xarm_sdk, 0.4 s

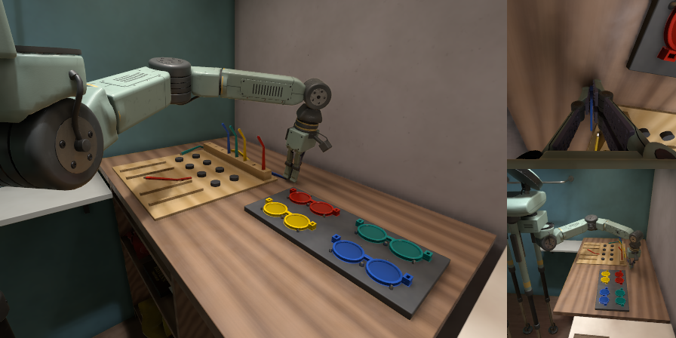R 802 50 823, -2 19 -98, -99 -12 0, 4. Base. Camera 207 -403 1135, 64 67 -37, 73 -68 3
arm.set_servo_cartesian([802.2, 50.1, 823.4, 179.9, 11.0, -83.2])
arm.set_gripper_position(29)
base.move(0.0, 0.0, 0.0)

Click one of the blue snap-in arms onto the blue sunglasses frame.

arm.set_servo_cartesian([802.1, 46.4, 844.9, 180.7, 10.8, -82.8])
arm.set_gripper_position(0)
